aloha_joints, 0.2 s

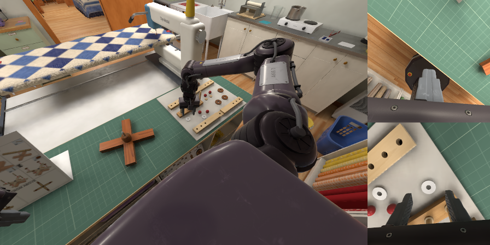R joints 102 70 -124 96 -66 1 -28, 441 -413 75, 1 0 -100, 60 80 0, 54. L joints 137 60 -126 127 -82 21 0, 386 259 263, 1 0 -100, 49 -87 1, 0. Torso joints 778. Base. Head -44 54. Camera 107 -51 659, 42 -41 -81, -69 -72 0
[2.398, 1.050, -2.200, 2.209, -1.430, 0.361, 0.007, 0.00, 1.776, 1.222, -2.162, 1.676, -1.160, 0.026, -0.491, 0.49, 0.778, 0.000, 0.000, 0.000, -0.764, 0.943]

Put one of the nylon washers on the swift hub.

[2.443, 1.045, -2.243, 2.204, -1.426, 0.384, 0.000, 0.00, 1.781, 1.234, -2.168, 1.665, -1.161, 0.032, -0.539, 0.49, 0.777, 0.000, 0.000, 0.000, -0.763, 0.943]
